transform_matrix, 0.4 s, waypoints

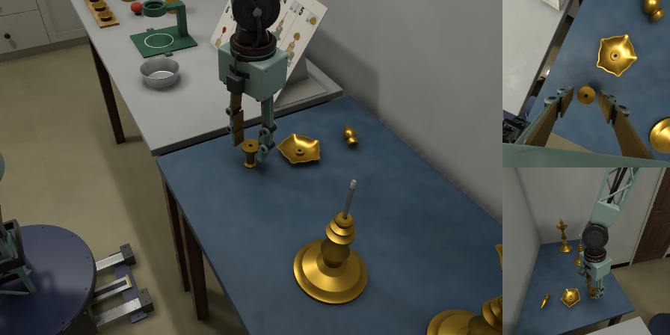R 310 683 71, 0 0 -100, 93 38 0, 67. Camera 970 332 730, -63 34 -70, 46 89 2
matrix: -0.375 0.927 0.000 0.310 0.927 0.375 -0.004 0.683 -0.003 -0.002 -1.000 0.071; gripper: 0.067

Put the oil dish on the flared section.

matrix: -0.375 0.927 0.002 0.310 0.927 0.375 0.000 0.683 -0.001 0.002 -1.000 0.071; gripper: 0.036
